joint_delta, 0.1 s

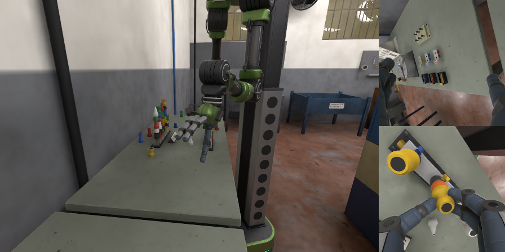R joints -71 -43 127 -26 -102 -55, 142 -143 139, -7 14 -99, -56 82 15, 13, tips 0 -14 143, 12 17 147, -12 15 147. L joints 43 -6 116 0 -105 0, 405 523 242, 52 49 -70, -51 -47 -72, 126, tips 0 75 145, 12 -74 147, -12 -74 147. Torso joints 799. Base. Camera 524 1011 462, -20 -93 -29, -98 21 0

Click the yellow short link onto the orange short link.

R496501505499491500487t500500501i500493498m500494498 L500500501500499500500 B500500500
